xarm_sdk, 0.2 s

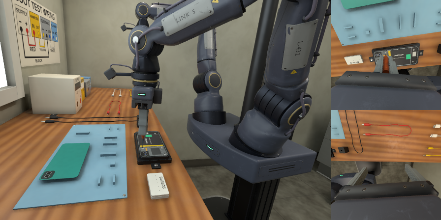R 362 -361 1070, 0 0 -100, 0 -100 0, 110. L 447 123 897, 0 0 -100, -33 -94 0, 14. Camera 550 571 1085, -33 -90 -27, -94 32 7
right.set_servo_cartesian([361.9, -360.6, 1069.6, 180.0, 0.1, 0.0])
right.set_gripper_position(850)
left.set_servo_cartesian([446.8, 122.6, 897.4, -179.9, 0.1, -19.4])
left.set_gripper_position(106)

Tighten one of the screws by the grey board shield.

left.set_servo_cartesian([446.4, 122.7, 900.8, -179.9, 0.1, -17.4])
left.set_gripper_position(3)
